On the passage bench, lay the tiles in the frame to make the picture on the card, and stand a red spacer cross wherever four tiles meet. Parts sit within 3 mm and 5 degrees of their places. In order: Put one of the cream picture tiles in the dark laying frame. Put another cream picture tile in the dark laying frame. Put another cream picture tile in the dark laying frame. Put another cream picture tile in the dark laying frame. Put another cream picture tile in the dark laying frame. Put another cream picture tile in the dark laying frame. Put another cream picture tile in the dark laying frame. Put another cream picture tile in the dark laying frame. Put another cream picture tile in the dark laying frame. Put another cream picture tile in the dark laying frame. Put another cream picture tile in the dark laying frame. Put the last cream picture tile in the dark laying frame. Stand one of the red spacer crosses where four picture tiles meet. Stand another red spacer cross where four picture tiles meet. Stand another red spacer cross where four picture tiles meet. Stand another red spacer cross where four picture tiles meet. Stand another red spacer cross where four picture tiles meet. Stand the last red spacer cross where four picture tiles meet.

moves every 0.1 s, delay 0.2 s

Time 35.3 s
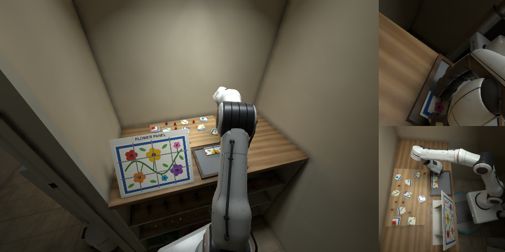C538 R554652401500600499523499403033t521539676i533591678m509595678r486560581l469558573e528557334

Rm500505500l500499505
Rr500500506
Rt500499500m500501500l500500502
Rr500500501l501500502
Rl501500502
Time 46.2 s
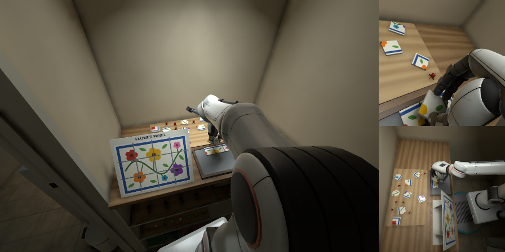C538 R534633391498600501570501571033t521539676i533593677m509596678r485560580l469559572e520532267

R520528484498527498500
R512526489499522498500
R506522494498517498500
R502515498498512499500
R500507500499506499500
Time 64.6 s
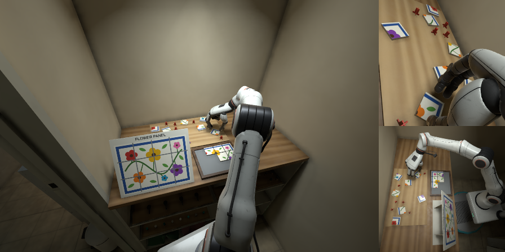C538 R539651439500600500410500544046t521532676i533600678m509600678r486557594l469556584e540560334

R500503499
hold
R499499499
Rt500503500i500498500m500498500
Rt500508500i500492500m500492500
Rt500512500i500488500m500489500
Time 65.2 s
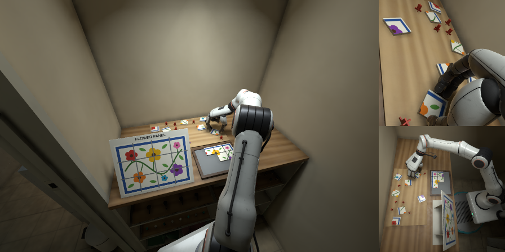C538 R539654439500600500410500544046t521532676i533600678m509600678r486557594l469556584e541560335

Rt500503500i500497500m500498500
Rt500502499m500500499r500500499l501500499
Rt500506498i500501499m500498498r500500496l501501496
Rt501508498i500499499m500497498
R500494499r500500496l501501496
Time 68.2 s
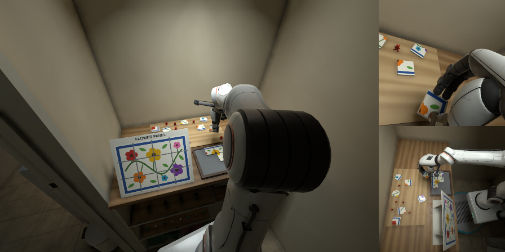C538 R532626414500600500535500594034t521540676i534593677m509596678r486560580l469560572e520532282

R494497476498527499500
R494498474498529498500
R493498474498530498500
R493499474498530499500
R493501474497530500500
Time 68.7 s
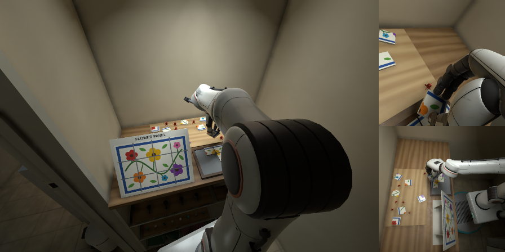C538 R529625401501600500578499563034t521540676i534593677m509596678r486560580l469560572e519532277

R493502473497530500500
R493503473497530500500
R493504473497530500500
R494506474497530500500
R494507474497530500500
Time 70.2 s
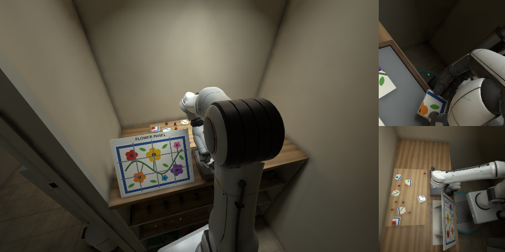C538 R519642363497600498550500413034t521540676i534593677m509596678r486560580l469560572e516535297

R500511497499515502500
R500506499500510501500
R500502499500505501500
hold
hold
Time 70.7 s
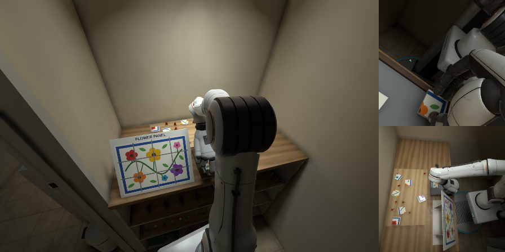C538 R519648362495600498526500403034t521540676i534593677m509596678r486560580l469560572e517537302

R501500500
R501502500
R500504500500501500500
R500506499
R500507499
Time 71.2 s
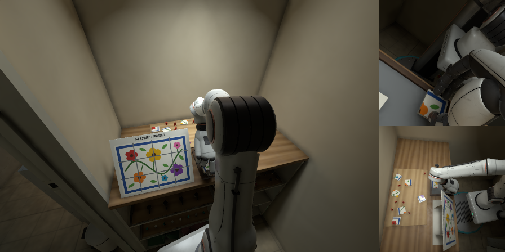C538 R519649362495600498525500403034t521540676i534593677m509596678r486560580l469560572e517537303

R500505499
R500502499
R500500498
R500500497
hold
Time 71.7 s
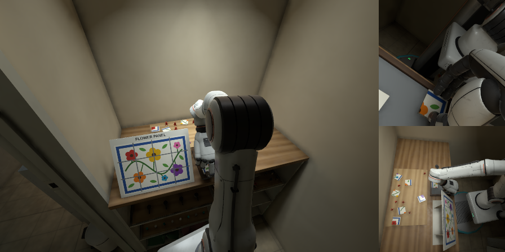C538 R519651362495600498525500403034t521540676i534593677m509596678r486560580l469560572e517537304

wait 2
Rt500504499i500501500m499498499r500499502l501499502
Rt500498500i500504501m499501500r500499505l502497507
Rt500494501i500507501m500504501r500499509l501497508
R500499499t500493501m500504501r500498506
Rt500495500i500505500r500500503
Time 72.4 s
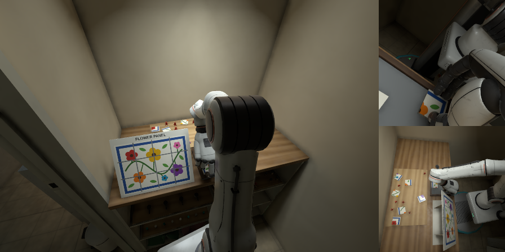C538 R519652361495600498525500403036t521539676i534595678m509596677r486559584l470557577e517537303

Rr500500503l500500502
Rr500500503l500500502
Ri500499500r500500503l500500502
Ri500499500r500500502l500500502
Rr500499502
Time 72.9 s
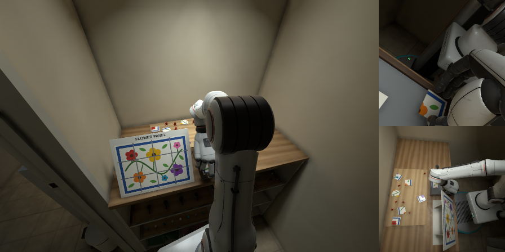C538 R519651361495600498525500403046t521533676i534601678m509600678r486558591l469556582e517537303

Rl501499501
Rr500499501l501499501
R500499499
R500493499
R501487500501499500500
R504482506501494500500
R507480514500489499500
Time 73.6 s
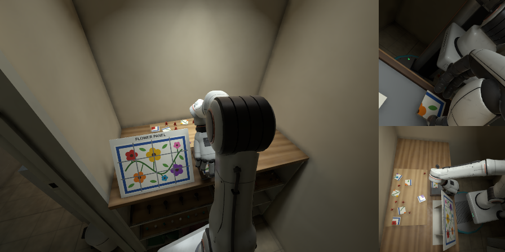C538 R519649361495600499526500403046t521533676i533600678m509600678r486557594l470555584e517536302

R512481529500483499500
R516484543500478499500
R517488555500474499500
R514492560501471498500
R510495562502470498500
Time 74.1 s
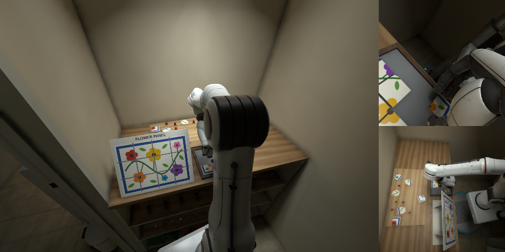C538 R525639380496600497557500418046t521533676i534600678m509600678r486557594l470555584e516540309

R506496563502470499500
R501498563503471499500
R497499564504470499500
R492501563504470499500
R488503560504470499500
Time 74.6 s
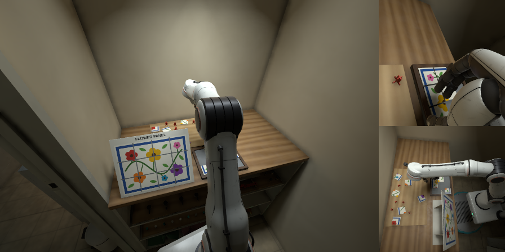C538 R528638414498600496592500461046t521533676i534600678m509600678r486557594l470555584e512549325

R484506560504469500500
R481508557504470500500
R481511547504474500500
R483513533504479500500
R489513520504484501500
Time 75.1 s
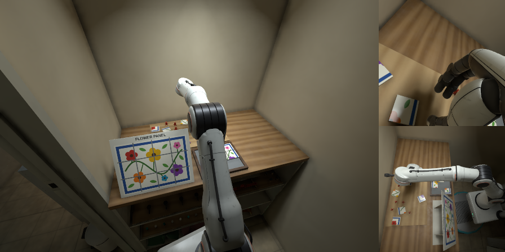C538 R520642444500600497599500514046t521533676i534600678m509600678r486557594l470555584e507560336

R494512510503489501500
R498506504502494501500
hold
hold
R500499499
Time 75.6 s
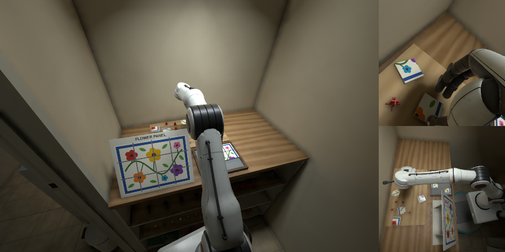C538 R516647451500600499595500532046t521533676i534600678m509600678r486557594l470555584e507561337

R500501499501500500500
R501506499
R501511499
R501512499500499500500
R501510500
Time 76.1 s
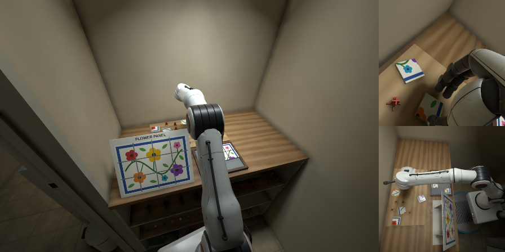C538 R516650451500600500595500532046t521533676i534600678m509600678r486557594l470555584e507561337

R500506499
R500504499
hold
hold
Rt500502500i500498500m500497499
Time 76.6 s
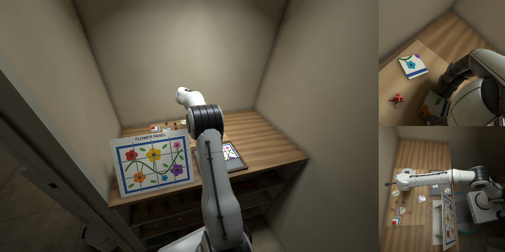C538 R517654451500600500595500533046t521533676i534600678m509600678r486557594l470555584e507561337

Rt500508500i500492500m500491499
Rt500511500i500489500m500488500
Rt500511500i500490500m500495500
Rt500500499i500502500m500501499
Rt501504498i500503499m500499498r500501497l500501497
R500499499t501507498i499501499m500497498r500500496l501501496
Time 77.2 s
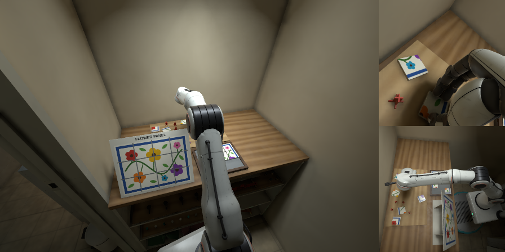C538 R517653451500600500595500533033t521538677i534590678m509594679r486557594l470555584e507561337

R500494499r500500496
R500490499r500500496l501501496
R501492499r500500496
R501496499r500501496l501501497
Rr500501496l500501497
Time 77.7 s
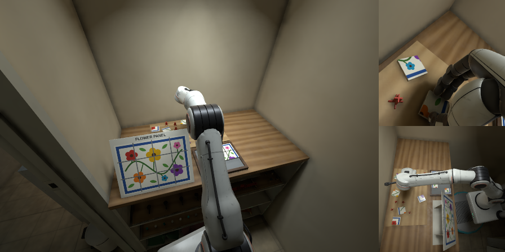C538 R516651451500600500594500533033t521539676i533593677m509596678r486557588l470557579e507561337

Rr500501496l500501497
R500497498
R501489494r499501497l500501497
R502479487500501500500
R505476473r499502498
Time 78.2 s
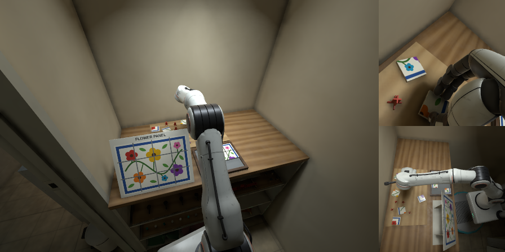C538 R517650450500600500595500533033t521539676i533593677m509596678r486558583l470558575e507559335

R508478459501501500500
R510482448
R511486442500501500500r500502499
R512491440500502500500
R512495440
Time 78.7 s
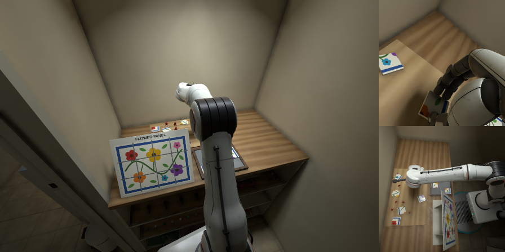C538 R520640431500600502595500531033t521539676i533593677m509596678r485560580l469559573e512542314

R511498440499501500500
R511500440499502500500
R512501440499502500500
R512503440499501500500
R511507441499501500500
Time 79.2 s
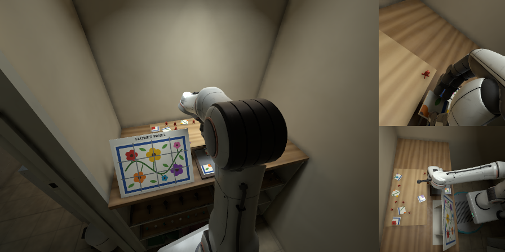C538 R527638398499600504596500529033t521539676i533593677m509596678r486561580l469559572e517532285

R510511445499502500500
R509514454499502500500
R507516466
R504516480
R502513491499501500500
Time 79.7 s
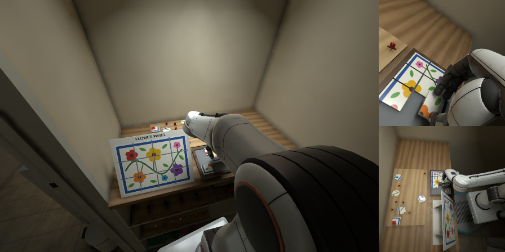C538 R532643370499600506596500527033t521539676i533593677m509596678r486561580l469559572e522532262

R501507497
hold
hold
hold
hold
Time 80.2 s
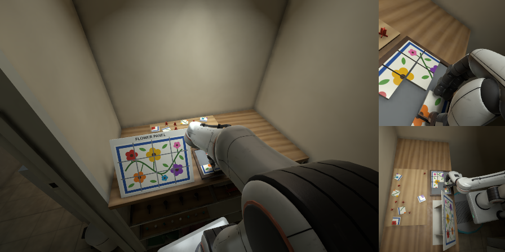C538 R533648366499600505597500526033t521539676i533593677m509596678r486561580l469559572e522532262

hold
R500500501
hold
hold
hold
R501502501
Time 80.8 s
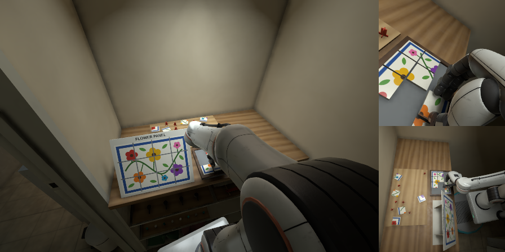C538 R533648366499600505597500526033t521539676i533593677m509596678r486561580l469559572e522532262

R501504501
R501506501
R500506500
R500505500
hold
R501500499
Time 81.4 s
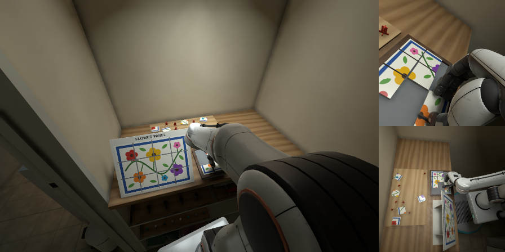C538 R533651366499600505597500526033t521539676i533593677m509596678r486561580l469559572e522532264

R501500497
hold
hold
hold
R500498499
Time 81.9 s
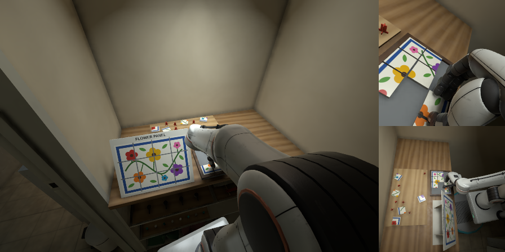C538 R533651366499600505597500526033t522539676i533593677m509596678r486561580l469559572e522532264

R500497499
R500499499
R500501500
hold
hold
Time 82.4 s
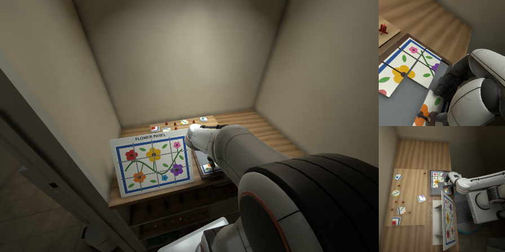C538 R533651366499600505597500526033t522539676i533593677m509596678r486561580l469559572e522532264

hold
Rt500505499m500496499r500499500l500500501
Rt499500499i500503500m500499499r500500504l501497503
Rt499495500i501506501m500503500r500495508l501499506
Rt499494501i501507501m500504500r500498507l501498507
R500500500t500494500
Rt500497500r500500503
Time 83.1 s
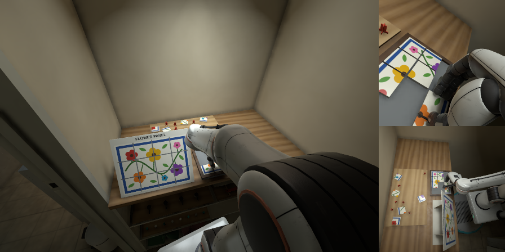C538 R533651366499600505597500526039t521537676i533597678m509597678r486558586l469557577e522532264

Rr500500503l500500502
Rr500500503l500500502
Rr500500503l500500502
Rl501500502
Rr500499502
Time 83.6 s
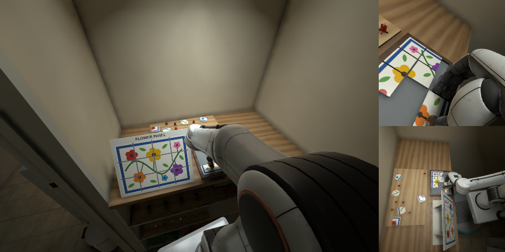C538 R533651366499600505597500526046t521533676i534600678m509600678r486558592l469556583e522532264

Rl501499502
hold
R500496500
R500490499
R500483500500502500500
R500478502500506500500
R499472510499510500500
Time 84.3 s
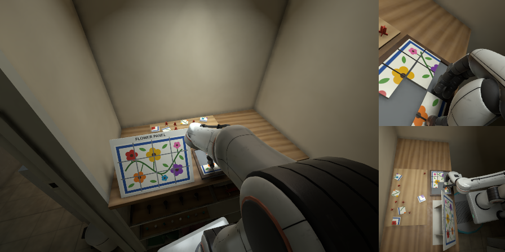C538 R533647366499600505597500525046t521532676i534600678m509600678r486557594l470555585e522532261

R497465521499514500500
R493464533499517500500
R487470543498519500500
R480478549498520500500
R474486550499520501500
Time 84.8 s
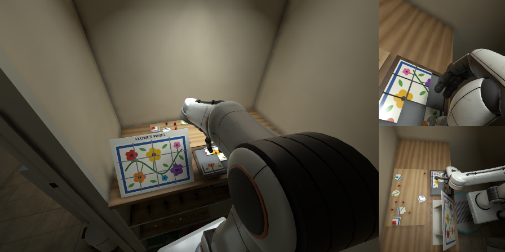C538 R530629379500600504600500497046t521532676i534600678m509600678r486557594l470555585e519532277

R469493546499520501500
R464499542499520501500
R461505538500519501500
R458511533500519501500
R455517528500519501500
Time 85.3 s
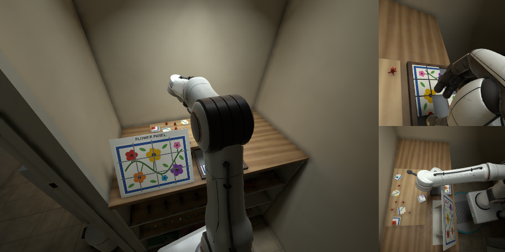C538 R513626403502600502592499460046t521532676i534600678m509600678r486557594l470555585e508542313

R455526521500519502500
R459532515500520502500
R471534509500518502500
R483531504501514502500
R493523501501510502500
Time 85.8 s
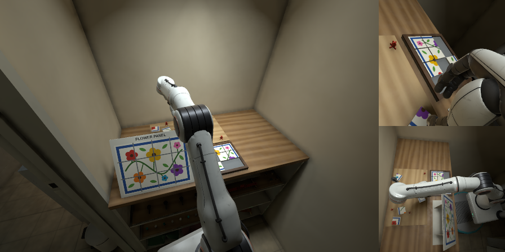C538 R491640413502600500571498429046t521532676i534600678m509600678r486557594l470555585e498563336

R498515500500507502500
R500508500
hold
hold
hold
